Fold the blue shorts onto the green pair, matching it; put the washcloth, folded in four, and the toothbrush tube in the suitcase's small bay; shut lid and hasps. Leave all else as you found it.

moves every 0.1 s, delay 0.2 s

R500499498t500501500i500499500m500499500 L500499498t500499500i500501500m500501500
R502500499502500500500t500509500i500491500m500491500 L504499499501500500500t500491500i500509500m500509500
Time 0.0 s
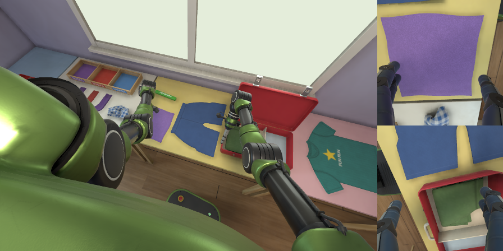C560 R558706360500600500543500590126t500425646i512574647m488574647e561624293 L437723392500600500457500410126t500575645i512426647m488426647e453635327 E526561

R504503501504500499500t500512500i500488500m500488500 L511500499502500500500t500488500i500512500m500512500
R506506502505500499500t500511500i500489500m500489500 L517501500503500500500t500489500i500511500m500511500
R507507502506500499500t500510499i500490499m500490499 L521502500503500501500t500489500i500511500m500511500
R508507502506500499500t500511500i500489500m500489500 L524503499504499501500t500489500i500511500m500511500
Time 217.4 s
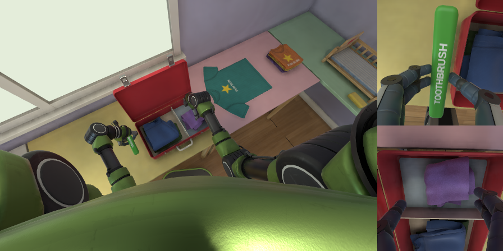C569 R506722359500600500560500420121t500430646i512567647m488570647e550653266 L419717309500600500586500551024t500521645i512479646m488479646e454654230 E494569

R500505496t500499500i500503500
R500505496500498500500
R500506496500498500500
R500506496500498500500
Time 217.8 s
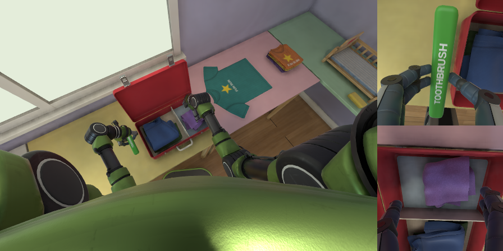C569 R506724358500600500562500421126t500425646i512574647m488574647e550653266 L419717309500600500586500551024t500521645i512479646m488479646e454654230 E494569

R500507495500498500500
R500507495500498500500
R500507495501498500500
R500507495501497500500
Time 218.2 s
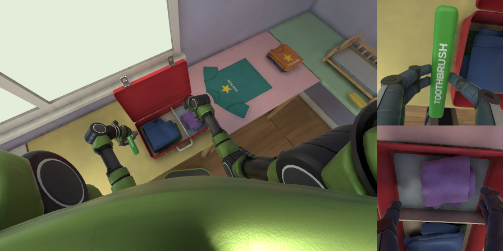C569 R506726357500600500563500423126t500425646i512574647m488574647e550653265 L419717309500600500586500551024t500521645i512479646m488479646e454654230 E494569

R500507495
R500507495500498500500
R500506496500498501500 Lt500482493i500515495
R500506496500498501500
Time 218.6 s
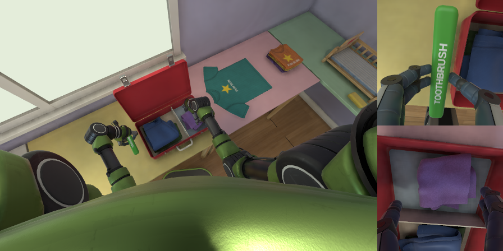C569 R505729355500600500566500425126t500425646i512574647m488574647e550654265 L419717309500600500586500551024t500521645i512479646m488479646e454654230 E494569

R500505497500498500500
R500505497500498500500
R500504497
R500504497500499500500
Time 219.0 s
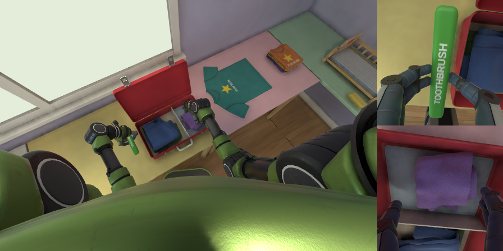C569 R505732354500600500568500426126t500425646i512574647m488574647e550654264 L419717309500600500586500551024t500521645i512479646m488479646e454654230 E494569

R500503497500499500500
R500502497
R500502498500499500500
R500502498
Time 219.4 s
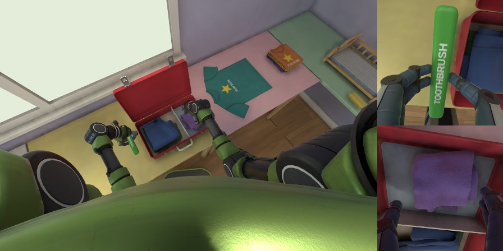C569 R505733353500600500569500427126t500425646i512574647m488574647e550654264 L419717309500600500586500551024t500521645i512479646m488479646e454654230 E494569

R500502499500499500500
hold
R501500499
hold
